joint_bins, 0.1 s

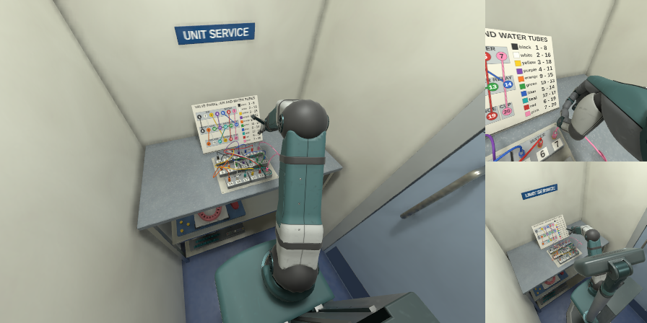R joints 20 31 97 4 41, 702 -195 178, 40 28 -87, 62 -78 4, 0, tips 18 38 107, 19 51 108, 6 43 74. Torso joints 639. Base. Head -19 47. Camera 15 147 740, 65 -22 -73, -32 -95 0

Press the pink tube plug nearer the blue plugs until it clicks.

128 137 129 118 128 1 128 129 128 128 128 128 128 128 128 128 128 128 128 128 128
